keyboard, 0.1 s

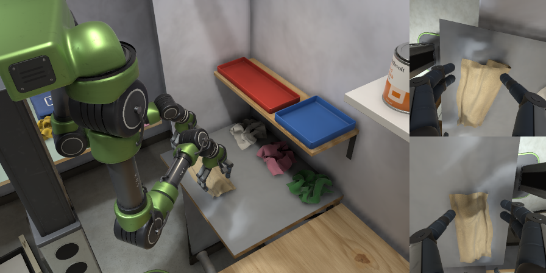R -28 1029 978, 0 100 0, -86 0 -51, 81, tips 0 -50 146, 12 49 147, -12 49 146. L -136 1030 1180, -1 100 2, 82 0 58, 81, tips 0 50 146, 12 -49 147, -12 -49 147. Base. Camera 1997, -4 64 77, 100 7 0

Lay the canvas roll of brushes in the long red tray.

R> d3 f1 w1 L> d4 f1 w3
